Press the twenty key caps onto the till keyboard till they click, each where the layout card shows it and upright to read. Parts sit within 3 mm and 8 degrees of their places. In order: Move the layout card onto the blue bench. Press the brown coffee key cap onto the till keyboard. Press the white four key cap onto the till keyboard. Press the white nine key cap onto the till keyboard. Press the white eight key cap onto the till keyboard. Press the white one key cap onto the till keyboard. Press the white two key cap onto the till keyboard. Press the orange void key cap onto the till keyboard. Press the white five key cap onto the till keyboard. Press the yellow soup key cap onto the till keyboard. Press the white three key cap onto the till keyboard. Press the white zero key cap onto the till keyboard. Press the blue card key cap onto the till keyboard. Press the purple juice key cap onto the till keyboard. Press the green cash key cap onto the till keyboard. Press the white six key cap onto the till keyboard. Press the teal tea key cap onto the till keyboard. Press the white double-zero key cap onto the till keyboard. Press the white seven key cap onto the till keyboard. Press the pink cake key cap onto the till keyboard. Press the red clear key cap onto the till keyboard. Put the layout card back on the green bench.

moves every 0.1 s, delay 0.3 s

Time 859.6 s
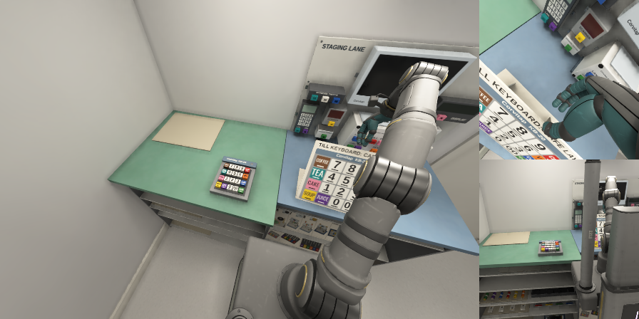C551 R608598348484587453528550582027t513520604i518559605m503560605e566560285

R498513493t501513496i500492498m500494498
R499507496t500500501i500501500m500499500
Rt500494502
Ri500505502
Ri500502501
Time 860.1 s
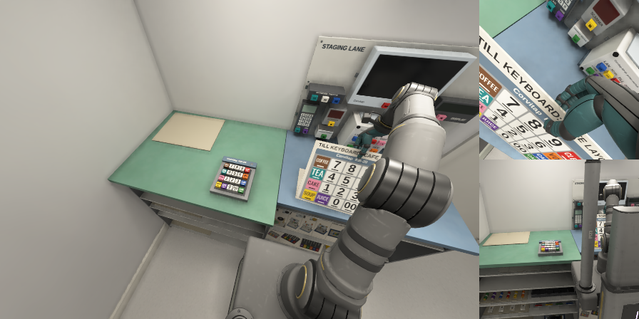C550 R606607343483587453529550582012t513529602i518552604m503555604e563555279

hold
Rt500504500i500498500m500499500
Rt500507500i500495500m500496500
Ri500495500
Rt500506499i500495500m500496500
Rt500506500i500495500m500496500
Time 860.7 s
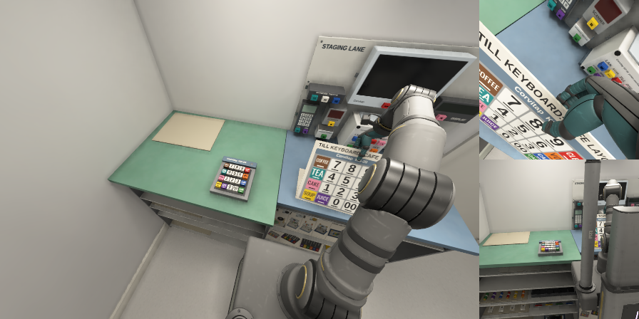C550 R606607342483587453529550582021t513523605i518557605m503557605e563555279

Ri500495500m500495500
Rt500504500i500494500m500495500
Rt500500499i500494500m500495500
Ri500494499m500495500
Rm500495500
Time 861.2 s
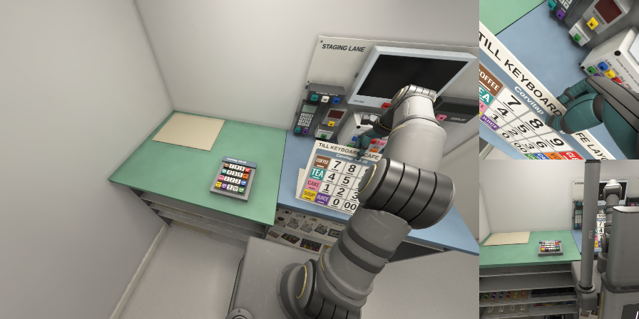C550 R606607342483587453529550582006t513531605i518549606m503550605e563555279

Rt500503499m500499500
R501496500t501516495i499490496m500497498
R500491500t503527487i498483491m501494495
R500480500t504530483i498479488m501491494
R500469500t504529484
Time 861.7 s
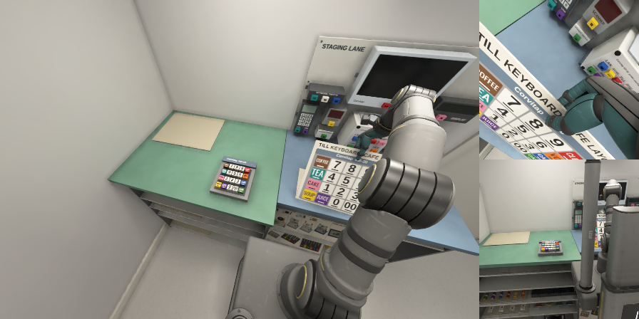C550 R606607342483587453529550582001t513531604i518544605m503544605e563555279

R501461500m500490495
R500461500i498479489
R494471500
R484485500
R469494500
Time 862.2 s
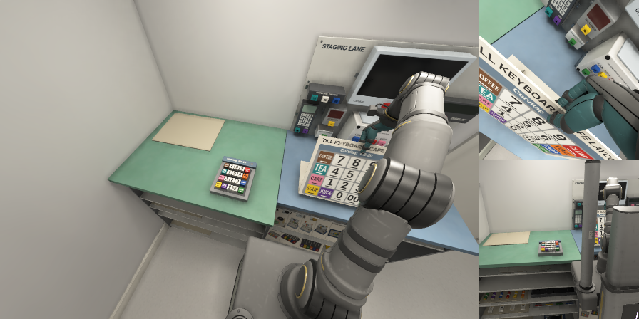C550 R606596342483587453529550582000t513534604i518543605m503544604e564556280

R455498500
R443497500500499500500
R436497500
R431497500500498501500
R430497501499498501500
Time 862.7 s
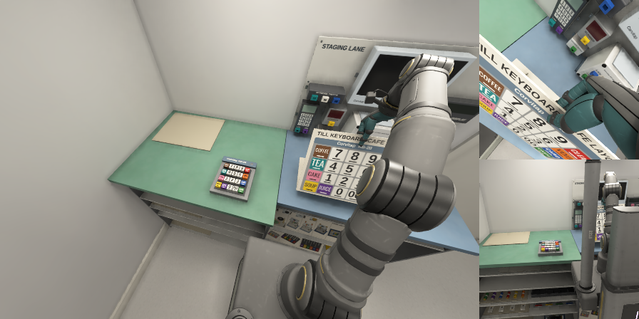C550 R594590342483587453529550582000t513533604i517543605m503544604e557552275

R430497500
R430497500499499500500
R430497500500499500500
R430497500500498501500
R430498500500498501500
